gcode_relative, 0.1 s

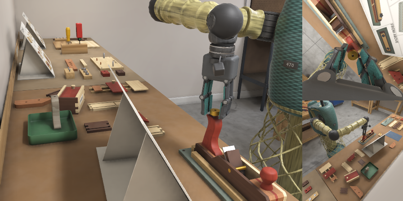R 706 123 1031, 0 0 -100, 42 -91 0, 38. Base. Camera 1278 673 1324, -52 -79 -34, -84 54 3

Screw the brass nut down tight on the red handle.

G91 G1 X0.0 Y0.0 Z0.0 A0.0 B0.0 C2.9 S13.2
